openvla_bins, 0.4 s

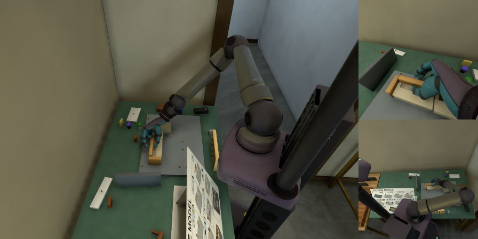R -131 118 1071, -4 99 9, -100 -4 -4, 25, tips 15 27 124, 24 67 125, 6 67 125, -10 41 65, -21 39 60. Base. Camera 889, 4 -73 -68

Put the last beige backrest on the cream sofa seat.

125 109 116 137 127 127 68 128 128 128 128 128 128 128 128 128 128 128 129 128 128 128 128 128 128
